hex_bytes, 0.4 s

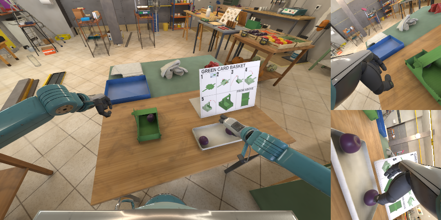R 325 485 316, 34 82 46, -56 -22 80, 68, tips 15 5 124, 21 88 125, 4 88 126. L -259 397 346, 27 96 6, 21 0 -98, 7, tips 17 -31 107, 18 -63 108, 6 -44 75. Base. Head 0 48. Camera 1390, 0 74 67, 100 0 0

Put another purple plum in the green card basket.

74875B88D8488088304A0800800800800800800800800800800800800800800800EF4800800800800800800800800800800800800800800
